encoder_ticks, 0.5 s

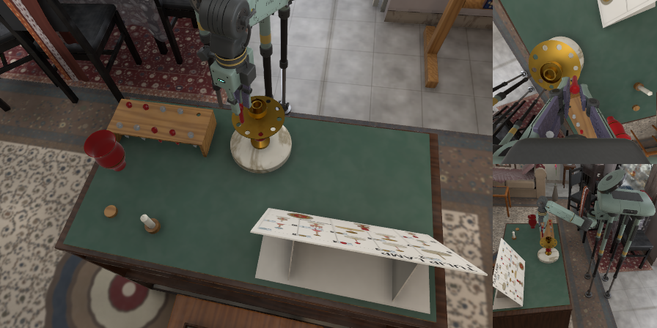R joints -75 116 73 73 67 112 95, 668 297 280, 0 -1 -100, 98 -18 0, 17. Torso joints 609. Base. Camera 1116 559 920, -41 -25 -88, -37 92 -9
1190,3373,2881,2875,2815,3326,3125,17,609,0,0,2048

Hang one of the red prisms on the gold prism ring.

1185,3361,2901,2878,2832,3304,3102,14,609,0,0,2048
